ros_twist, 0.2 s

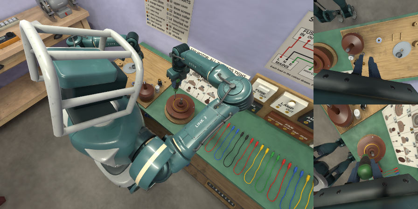R 428 -7 294, -1 0 -100, 97 -24 -1, 29. L 406 286 232, 0 0 -100, 39 92 0, 17. Base. Camera -10 -288 928, 36 37 -85, 67 -74 -3

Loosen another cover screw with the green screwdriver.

right_twist: {linear: {x: -0.066, y: -0.040, z: -0.001}, angular: {x: 0.01, y: -0.02, z: -1.46}}
right_gripper: {position: 0.000}
left_twist: {linear: {x: 0.000, y: 0.000, z: 0.000}, angular: {x: 0.00, y: 0.00, z: 0.00}}
left_gripper: {position: 0.017}
cmd_vel: {linear: {x: 0.000, y: 0.000}, angular: {z: 0.00}}
